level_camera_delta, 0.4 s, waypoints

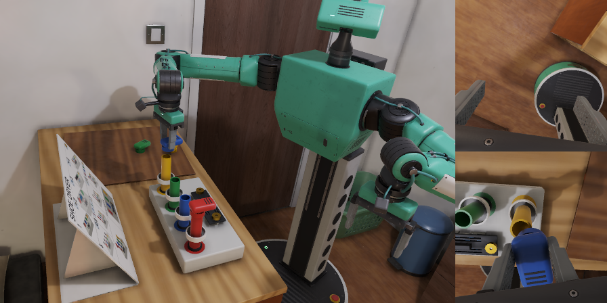R -134 595 1078, 0 100 2, -63 -2 78, 40. L 394 554 646, 1 100 0, -70 0 71, 110. Base. Camera 833, 5 49 87, 99 -11 0

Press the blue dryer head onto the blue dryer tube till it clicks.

R555516367499519501490 L500500500500500500500 B500500500
